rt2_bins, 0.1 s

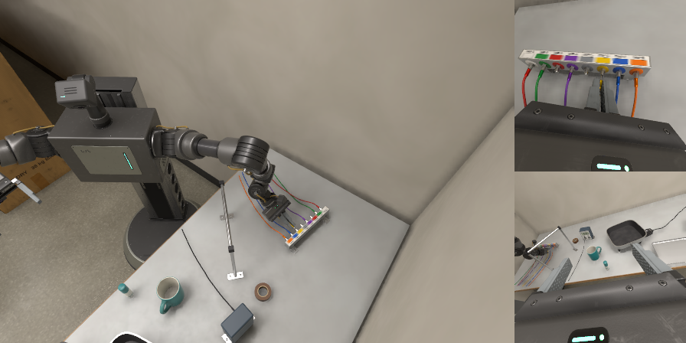R 468 -83 424, 50 78 -39, 83 -55 -5, 110. L 282 719 45, 46 65 -60, 66 -70 -26, 5. Base. Camera 873 583 1144, -62 -1 -78, -1 100 0

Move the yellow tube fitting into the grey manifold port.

0 128 128 128 128 128 128 0 124 127 129 128 128 128 255 128 128 128
